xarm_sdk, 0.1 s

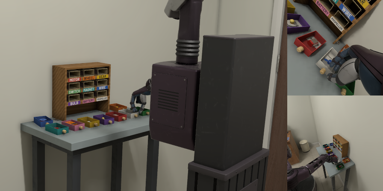R 505 -356 882, 9 1 -100, 99 7 9, 13, tips 13 26 104, 20 52 105, 6 52 105, -9 33 55, -18 32 50. Base. Camera -572 975 1297, 61 -77 -20, -78 -63 5
arm.set_servo_cartesian([504.7, -356.3, 882.4, 174.6, -0.1, 94.2])
arm.set_gripper_position(137)
arm.move_thumb(12.9, 26.2, 104.2)
arm.move_index(20.1, 52.1, 105.2)
arm.move_middle(5.6, 51.5, 105.0)
arm.move_ring(-8.6, 33.5, 55.4)
arm.move_little(-17.6, 32.4, 49.6)
base.move(0.0, 0.0, 0.0)

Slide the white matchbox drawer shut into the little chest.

arm.set_servo_cartesian([504.5, -353.6, 865.6, 174.6, -0.2, 94.2])
arm.set_gripper_position(97)
arm.move_thumb(12.8, 29.3, 103.3)
arm.move_index(19.5, 49.9, 104.6)
arm.move_middle(5.5, 49.4, 104.5)
arm.move_ring(-8.7, 33.6, 54.5)
arm.move_little(-17.6, 33.4, 49.1)
base.move(0.0, 0.2, 0.0)
